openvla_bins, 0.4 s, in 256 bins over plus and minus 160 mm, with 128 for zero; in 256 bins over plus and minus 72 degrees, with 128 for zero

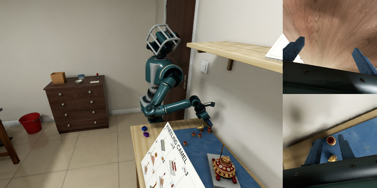R 476 200 1069, 60 73 31, -3 41 -91, 37. L 252 -455 1784, 79 35 51, 37 40 -84, 110. Base. Camera 733, -3 -91 -41

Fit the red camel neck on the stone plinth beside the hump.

130 131 130 128 128 128 86 128 128 128 128 128 128 255 128 128 128
